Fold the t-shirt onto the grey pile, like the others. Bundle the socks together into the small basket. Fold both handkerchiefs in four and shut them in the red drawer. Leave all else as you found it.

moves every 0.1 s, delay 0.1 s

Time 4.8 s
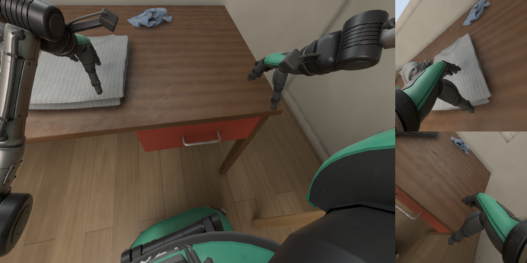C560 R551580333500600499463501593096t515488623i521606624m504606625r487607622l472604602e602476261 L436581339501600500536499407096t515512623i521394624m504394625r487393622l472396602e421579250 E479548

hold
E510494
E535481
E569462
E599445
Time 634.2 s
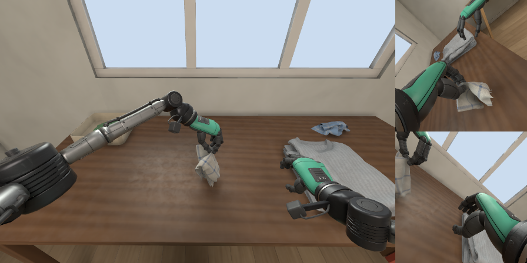C537 R567601328500587550499450587044t515517624i521576625m504576625r487577621l473579609e629541231 L513599354514599499401514500000t516459623i521445625m505447624r487451622l472449609e429558294 E500532

hold
hold
hold
hold
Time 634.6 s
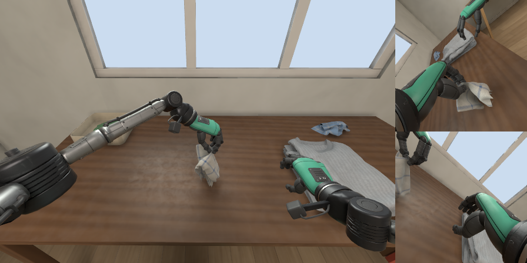C537 R567601328500587550499450587044t515517624i521576625m504576625r487577621l473579609e629541231 L513599354514599499401514500000t516459623i521445625m505447624r487451622l472449609e429558294 E500532

hold
hold
hold
hold
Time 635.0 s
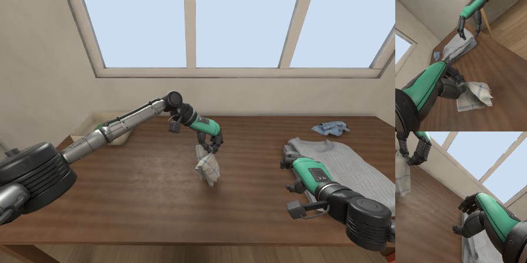C537 R567601328500587550499450587044t515517624i521576625m504576625r487577621l473579609e629541231 L513599354514599499401514500000t516459623i521445625m505447624r487451622l472449609e429558294 E500532

L494498497501498500500
L487496494501496500500
L479494490500494500500e471497491
L474492488500493499500
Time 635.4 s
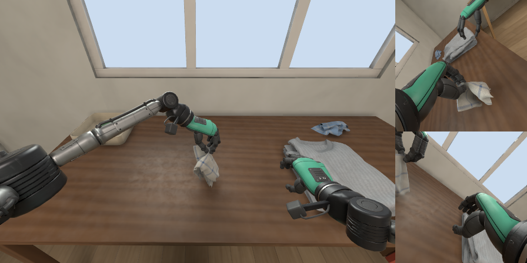C537 R567601328500587550499450587044t515517624i521576625m504576625r487577621l473579609e629541231 L509598353514599501401514496000t515459623i521445625m505447624r487451622l472449609e424558293 E500532

L471491488500492499500
L471493487500492499500
L472493487500492500500
L472492488500492500500
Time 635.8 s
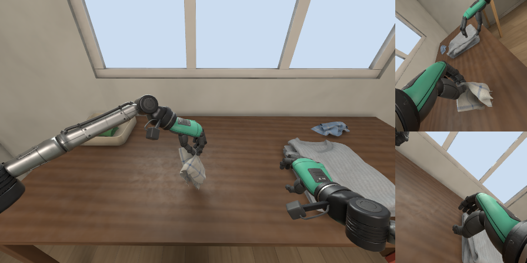C537 R567602328500587550499450587044t515517624i521576625m504576625r487577621l473579609e629541231 L497595348515599503402515484000t515459623i521445625m505447624r487451622l472449609e409557287 E500532

L472491488499492499500
L471492487499492499500
L471493487500492500500e473491478
L472492487500492500500e474489477
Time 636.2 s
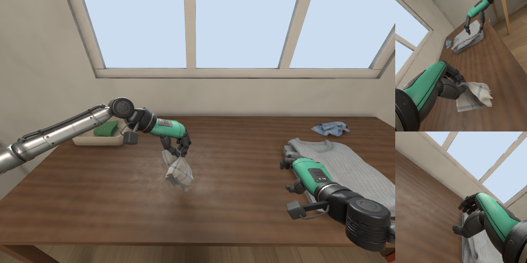C537 R567602328500587550499450587044t515517624i521576625m504576625r487577621l473579609e629541231 L485592342515599505405516472000t515459623i521445625m505447624r487451622l472449609e397556278 E500532

L472492487500492500500
L472492487500492499500
L472492488500492499500
L472492488499492500500
